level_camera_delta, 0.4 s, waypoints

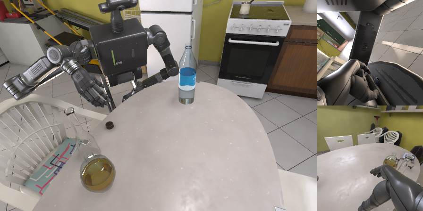R -258 450 620, 49 85 20, 37 1 -93, 96, tips 15 -12 123, 21 104 125, 4 106 125, -13 106 121, -27 102 103. L -337 1022 1218, -13 99 -1, 98 13 14, 33, tips 15 -14 124, 15 -80 126, 6 -44 74, -10 -40 67, -21 -39 60. Camera 1376, -4 65 76, 100 7 0

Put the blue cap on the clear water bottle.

R499500500500500500499t500500500i500501499m500500500r500500500l499502499 L461557500480480478501t500500500i500500500r500500499l500500500
